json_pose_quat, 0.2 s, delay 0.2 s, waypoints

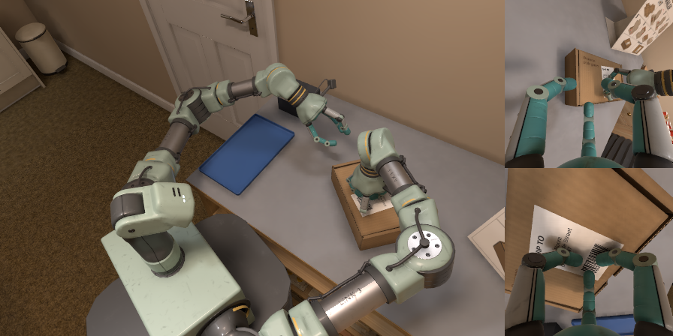R 546 -53 75, 1 0 -100, -89 45 -1, 23, tips 0 -19 132, 17 10 133, -17 10 133. L 606 115 174, 31 -74 -60, 11 -60 79, 44, tips 0 30 146, 26 -15 147, -26 -15 147. Base. Camera 62 -367 978, 27 55 -79, 79 -59 -14
{"right": {"position": [0.546, -0.053, 0.075], "rotation": [0.002, -0.523, 0.852, -0.002], "gripper": 0.023, "thumb": [0.000, -0.019, 0.132], "index": [0.017, 0.010, 0.133], "middle": [-0.017, 0.010, 0.133]}, "left": {"position": [0.606, 0.115, 0.174], "rotation": [0.430, 0.887, 0.120, 0.116], "gripper": 0.044, "thumb": [0.000, 0.030, 0.146], "index": [0.026, -0.015, 0.147], "middle": [-0.026, -0.015, 0.147]}, "base": [0.000, 0.000, 0.000]}

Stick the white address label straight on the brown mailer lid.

{"right": {"position": [0.541, -0.055, 0.089], "rotation": [-0.002, -0.547, 0.837, -0.002], "gripper": 0.050, "thumb": [0.000, -0.033, 0.134], "index": [0.027, 0.015, 0.133], "middle": [-0.027, 0.016, 0.133]}, "left": {"position": [0.606, 0.116, 0.174]}, "base": [0.000, 0.000, -0.001]}
